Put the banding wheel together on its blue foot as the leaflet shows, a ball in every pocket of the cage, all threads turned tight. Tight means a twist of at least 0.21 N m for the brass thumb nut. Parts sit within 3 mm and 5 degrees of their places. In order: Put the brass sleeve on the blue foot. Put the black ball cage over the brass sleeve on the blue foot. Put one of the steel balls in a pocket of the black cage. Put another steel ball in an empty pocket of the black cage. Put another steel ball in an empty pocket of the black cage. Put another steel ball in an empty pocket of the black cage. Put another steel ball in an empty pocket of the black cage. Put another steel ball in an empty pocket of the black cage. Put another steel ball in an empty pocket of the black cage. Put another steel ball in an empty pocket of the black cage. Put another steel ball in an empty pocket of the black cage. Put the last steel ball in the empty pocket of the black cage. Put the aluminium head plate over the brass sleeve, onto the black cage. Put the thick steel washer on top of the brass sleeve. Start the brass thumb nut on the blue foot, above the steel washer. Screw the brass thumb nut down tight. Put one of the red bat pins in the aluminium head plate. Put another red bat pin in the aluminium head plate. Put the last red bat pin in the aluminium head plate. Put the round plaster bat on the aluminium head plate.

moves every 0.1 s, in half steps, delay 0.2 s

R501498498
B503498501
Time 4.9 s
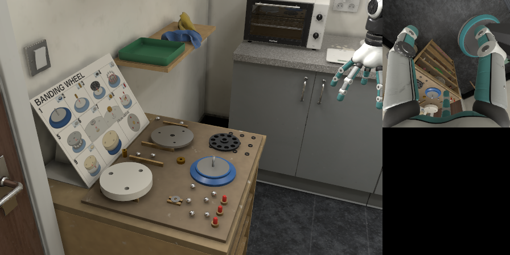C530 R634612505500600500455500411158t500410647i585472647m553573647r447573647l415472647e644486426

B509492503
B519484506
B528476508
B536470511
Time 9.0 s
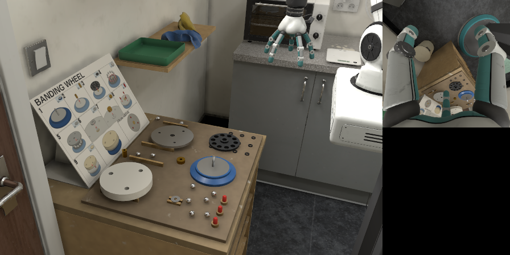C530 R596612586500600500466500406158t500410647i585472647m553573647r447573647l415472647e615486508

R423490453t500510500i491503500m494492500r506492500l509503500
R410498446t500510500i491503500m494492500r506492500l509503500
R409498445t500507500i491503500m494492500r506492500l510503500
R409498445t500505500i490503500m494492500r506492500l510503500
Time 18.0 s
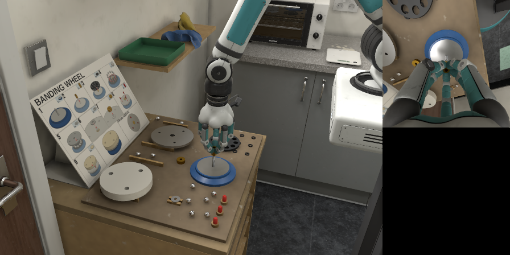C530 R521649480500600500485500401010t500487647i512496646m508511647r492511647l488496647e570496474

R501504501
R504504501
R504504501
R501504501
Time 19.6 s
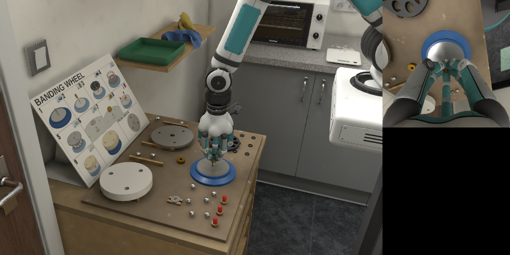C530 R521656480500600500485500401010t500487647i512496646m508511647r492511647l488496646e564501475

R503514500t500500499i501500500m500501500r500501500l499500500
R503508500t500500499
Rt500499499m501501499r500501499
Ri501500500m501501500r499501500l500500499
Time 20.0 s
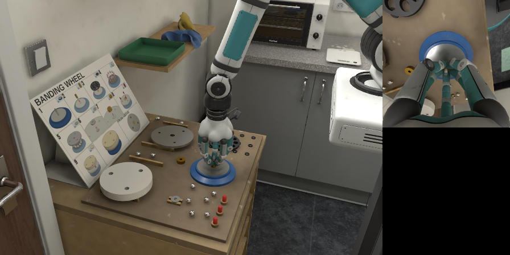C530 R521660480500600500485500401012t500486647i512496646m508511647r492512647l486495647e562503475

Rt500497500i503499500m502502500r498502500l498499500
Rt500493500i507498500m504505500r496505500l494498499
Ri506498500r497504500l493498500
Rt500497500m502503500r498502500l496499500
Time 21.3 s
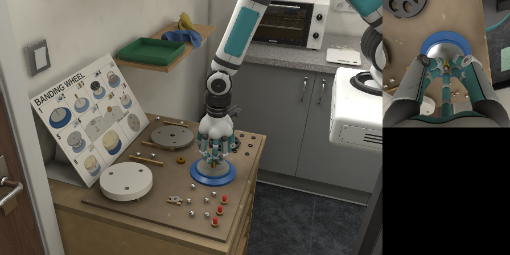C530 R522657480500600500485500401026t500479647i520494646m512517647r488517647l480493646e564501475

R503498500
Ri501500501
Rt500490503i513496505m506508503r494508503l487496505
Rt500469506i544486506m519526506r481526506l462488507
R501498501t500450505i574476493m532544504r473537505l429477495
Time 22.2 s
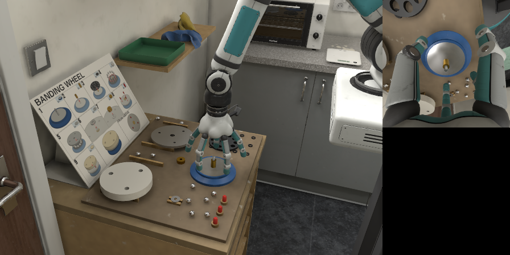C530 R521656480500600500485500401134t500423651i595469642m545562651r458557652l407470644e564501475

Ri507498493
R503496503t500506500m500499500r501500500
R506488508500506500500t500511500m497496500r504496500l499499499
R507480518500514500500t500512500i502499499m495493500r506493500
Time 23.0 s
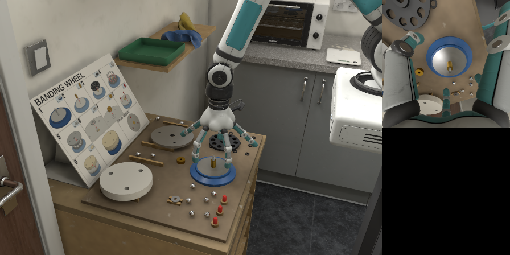C530 R523653486500600500472500404139t500424647i614463628m546564647r454563647l387463629e567499477

R522498575500534500500t500504500m498497500r502496500
R524498573500534500500t500498500m500501500r500499500
R524498573500534500500t500500501i499501501m498497500r504495500l501500501
R524500573501534501500t500498500i499500500m500499500r501499500l500501500
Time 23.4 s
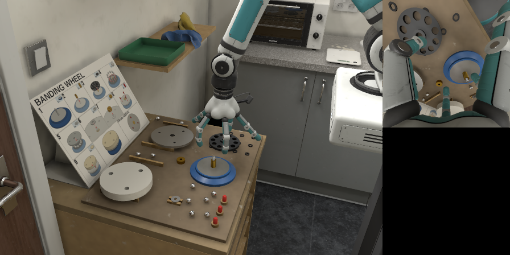C530 R528652502500600500449500414125t500430647i613463629m541557647r458557647l387463629e570498486

R522506569503532500500t500503499m499498500l500500499
R519512560501530499500t500504499m498498500r502498500l500500499
R513518541500522500500t500509500i498501502m495494500r505494500l501500501
R507520521500514500500t500499500i501500500m500501500r500501500l497499497
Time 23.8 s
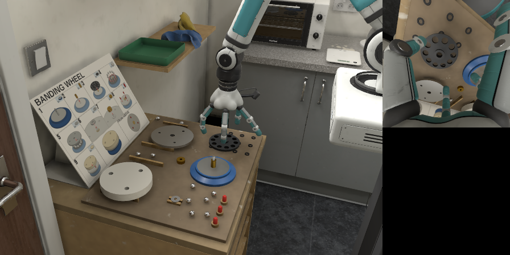C530 R533654517500600500429500429122t500430647i612463630m541556647r460555647l390464632e572499495

R504512507500508500500t500498500m502502500
hold
Rr499501500l496499496
hold
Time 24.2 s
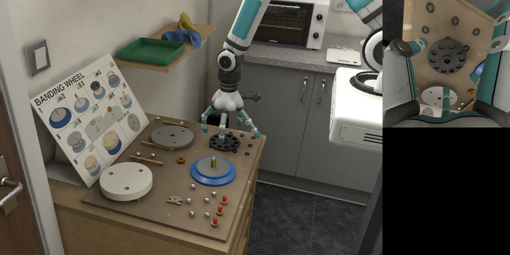C530 R533657521500600500423500437120t500431647i613463629m540555647r461555647l391464632e571502500

hold
hold
hold
R501500499
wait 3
R501516499
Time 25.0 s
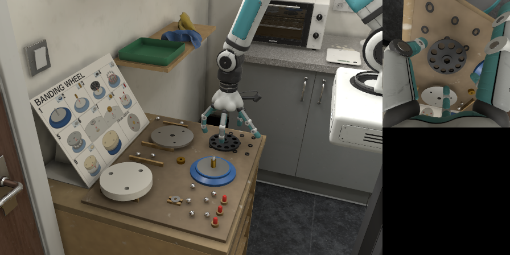C530 R533657521500600500423500437121t500431647i613463629m540555647r460555647l390464632e571502500

R500536494
R499542496
R501538499t500503500m499499500r501499500l497499497
R503528500t500506500m497497500r503496500
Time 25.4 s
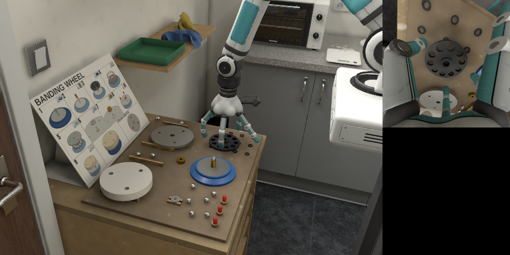C530 R533662520500600500423500437121t500431647i613463629m540555647r460555647l390464632e569505501

R501518501
R503508500m497496500r503496500
R503502500m498496500r503496500
Rt500501500m498496500r503496500
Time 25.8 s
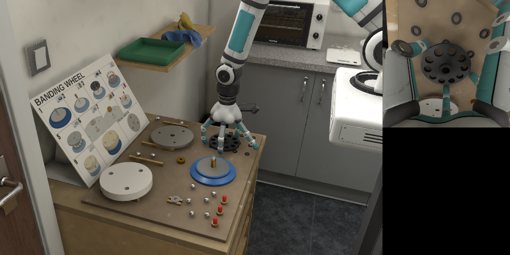C530 R533668520500600500423500437112t500437647i613463629m538553647r463552647l390464632e565510503

Rt500502500m497496500r503496500
Rt500503500m497496500r503496500
Rt500498500m497496500r500499500
Rt500504500r502496500
Rt500516499i497501502m492490499r508489499l500500499
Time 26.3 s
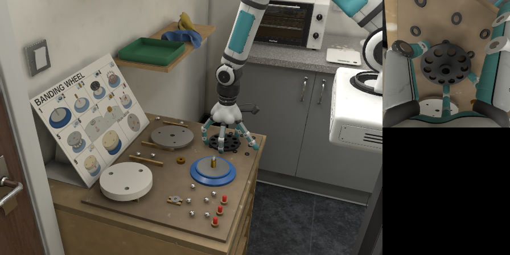C530 R533668520500600500423500437105t500437647i613463629m535548647r465548647l390464632e565510503

Rt500527496i495502505m487483497r514482497l503501502
Rt500529494i494502505m485480495r516479495l505502504
R501496501t500530494i494502505m484477495r517477495l505501504
R503484500t500529494i494502505l503501502
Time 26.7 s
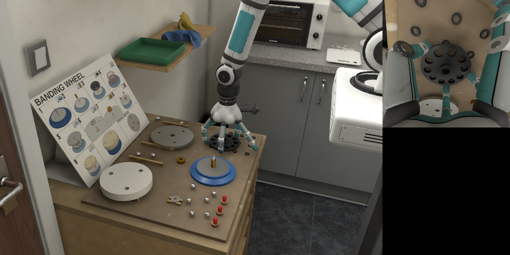C530 R533668520500600500423500437101t500440647i608465633m534547647r466547647l396466637e565510503

R501468499i494502505
R498450487500496500500i494502504l501500501
R495438473500492500500i496501503m484478495l504501502
R488442452500492500500
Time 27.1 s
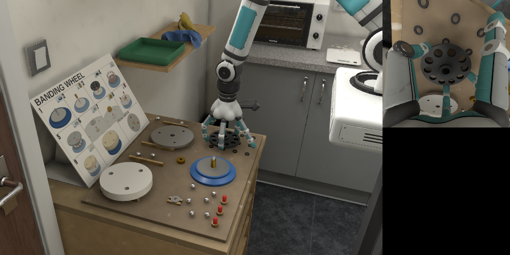C530 R533664520500600500423500436101t500441647i602467638m534547647r466547647l400467639e566508502

R482454435500492500500i497501502l503501502
R479470424500490500500i499500500l504502502
R477482420500490500500
R479490418499490499500i499500500r516477495
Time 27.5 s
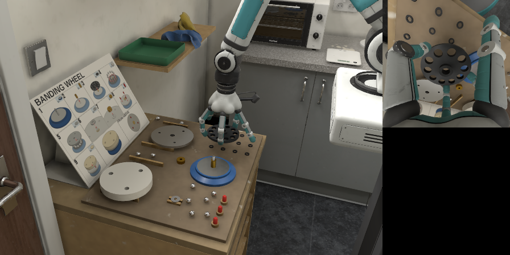C530 R530652508500600500427500431101t500441647i598468641m534547647r466547647l403468642e571499492

R479494418497490500500i496502502l504501502
R480496423499492501500i495502503l504501502
R482498432499492501500i495502503
R486498451
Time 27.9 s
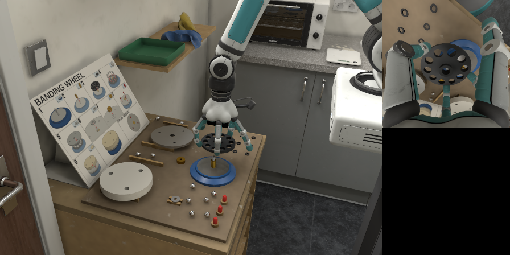C530 R524651490500600500433500426101t500441647i596469642m534547647r466547647l408471644e570497482

R494498469499496501500
R498502484
R501508493
R501512499
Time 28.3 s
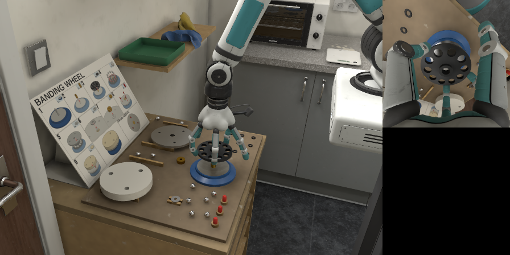C530 R521651480500600500436500423101t500441647i592470644m534547647r466547647l411471645e568497475

R501514501
R501514501
R503514500
hold
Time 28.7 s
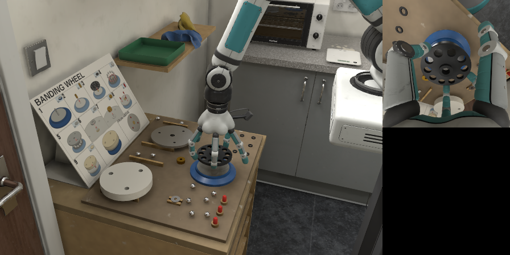C530 R521654480500600500436500423101t500441647i592470644m534547647r466547647l411471645e566499475

hold
R501498501
hold
hold
hold
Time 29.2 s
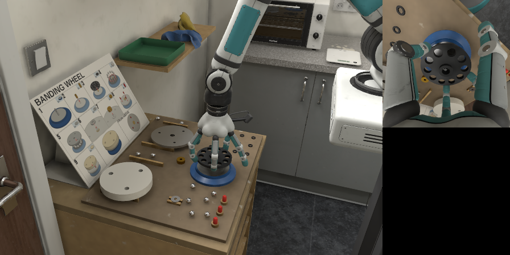C530 R521656479500600500436500423101t500441647i592470644m534547647r466547647l411471645e564501475

Ri499500500r515476495
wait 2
Ri498501501
R501500501
R501502501
R501504501
R501506501
R503506500
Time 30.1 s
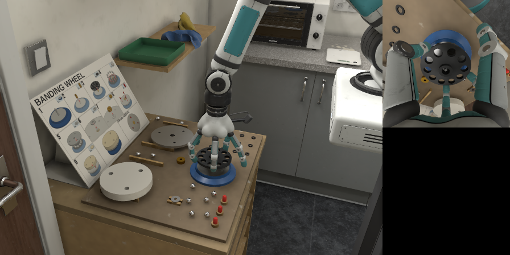C530 R521656479500600500436500423101t500440647i589471645m534547647r466547647l411471645e564501475

R503506500
R503504500
hold
R504500501
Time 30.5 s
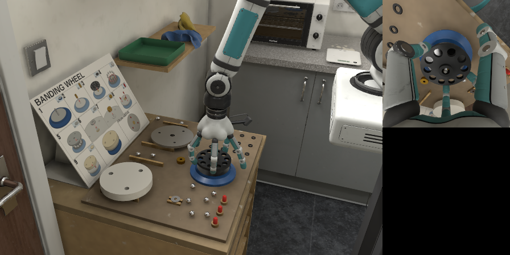C530 R521658479500600500436500423101t500440647i589471645m534547647r466547647l411471645e563502475

hold
hold
R501508501
R501518501t500522496m488483497r512483497
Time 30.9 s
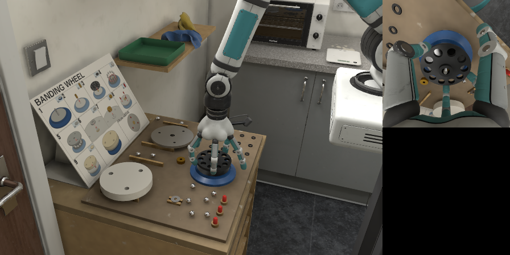C530 R521659479500600500436500423101t500440647i589471645m534547647r466547647l411471645e562503475

R501522501t500508500m496494500r504494500
R501518501500500500500t500499500m500501500r499500500
R501510501r500501500
Rm500501500r500501500
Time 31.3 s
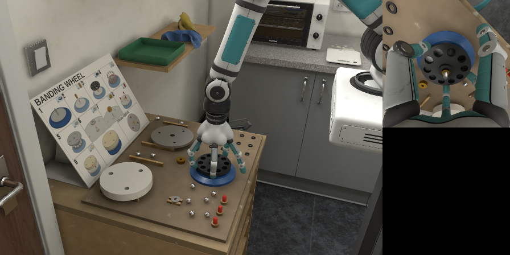C530 R521663479500600500436500423102t500439647i589471645m534547647r465547647l411471645e560505476

Rt500501500m501501500r500501500
Rt500498500m502502500r498502500
Rt500497500m502502500r498502500
hold
Rt500498500i509497495m502503500r498503500l491497495
Rt500498500i515495491m503503500r498504500l487496492
R504496501i518494488m502503500r498503500l482494488
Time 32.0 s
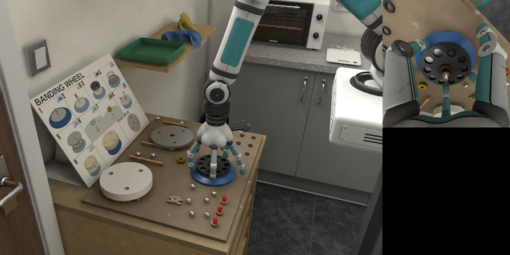C530 R521664479500600500436500423111t500435647i589471645m536551647r463550647l410471645e559506476

R504484501i514495490l486495490
R501468499i509497492l490497493
R496450487500502500500i505498495l495498495
R491440469500504500500t500498500i503499497m500499500r501499500l497499497
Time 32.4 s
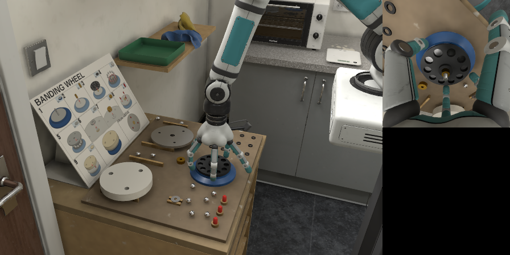C530 R521662479500600500436500423116t500433647i607465634m539553647r461553647l393465634e560505476

R481454440500508500500t500501500m497496500r503496500
R470478416500510500500t500505500m495493500r505494500
R466494403500510500500t500509500m494492500r506492500
R464498402500510500500t500510500m494491500r506491500
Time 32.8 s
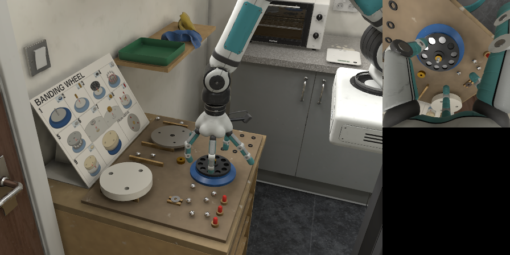C530 R519652472500600500433500426115t500433647i612463629m538552647r462552647l390464632e566499470

R464498402499510499500t500509500m493491500r507491500
R466500403497510500500t500506500m493491500r507491500
R469506409499510501500t500507500m493490500r507490500
R472516420499510501500t500508500m493490500r507490500
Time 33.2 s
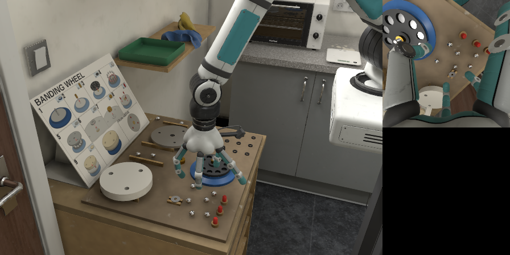C530 R509651447501600501427501432088t500445647i612463629m530541647r470541647l389464631e563503456

R484528454t500510500m493490500r507490500
R495534485499502501500t500511500m493491500r507491500
R501522501t500511500m493491500r507491500
R503506503t500511500m493491500r507491500
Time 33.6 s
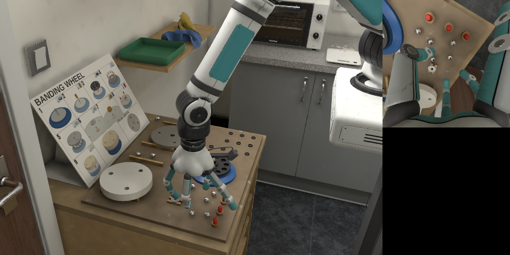C530 R504656433500600501423501436062t500456647i612463629m521529647r479530647l389464631e558510449

Rt500511499m496495499r504495499
R504498501500500500500t500511499m497495499r504494499
Rt500508500
Rt500505498i499501502m496494498r504494498l499500499
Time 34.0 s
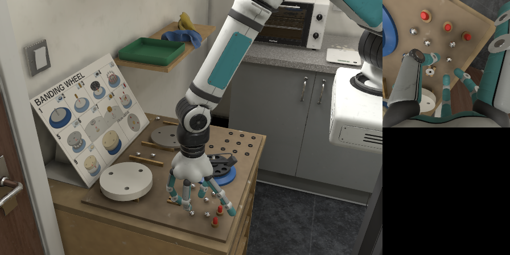C530 R504658433500600500423500436039t500468647i612463629m515521647r485521647l389464631e558510449

Rt500500501i501500500m499499500r500499500l498499498
R503500500t500502501
R504514496t500505498i499500501m498497498r502497498l498499498
R507530490t500513494i496501504m494491495r506491495l502501502
